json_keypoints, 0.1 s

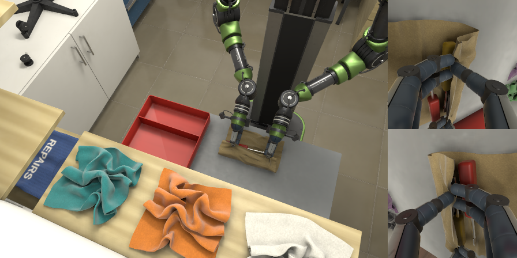R 417 -96 50, 49 3 -87, -87 1 -49, 0, tips 0 -6 143, 12 6 144, -12 7 145. L 416 54 50, 50 -3 -87, 87 2 50, 0, tips 0 6 144, 12 -6 145, -12 -6 145. Base. Camera 951 33 1183, -42 -24 -88, -38 92 -8
{"right": {"points": [357.7, -100.1, 154.5, 425.3, -96.2, 54.9, 407.8, -96.0, 45.1], "thumb": [0.0, -6.2, 142.8], "index": [11.5, 6.3, 144.5], "middle": [-11.5, 6.9, 144.6]}, "left": {"points": [356.4, 58.0, 154.1, 424.5, 54.6, 54.9, 407.1, 54.3, 45.0], "thumb": [0.0, 5.7, 143.8], "index": [11.5, -5.8, 145.4], "middle": [-11.5, -6.3, 145.4]}, "base": [0.0, 0.0, 0.000]}

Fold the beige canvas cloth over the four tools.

{"right": {"points": [356.1, -100.3, 153.1, 424.3, -96.6, 53.9, 406.9, -96.4, 44.0], "thumb": [0.0, -3.5, 141.7], "index": [11.5, 4.7, 143.9], "middle": [-11.5, 4.9, 143.6]}, "left": {"points": [354.7, 57.4, 153.1, 423.6, 54.8, 54.4, 406.3, 54.3, 44.4], "thumb": [0.0, 0.8, 141.7], "index": [11.5, -3.1, 143.8], "middle": [-11.5, -2.4, 143.8]}}
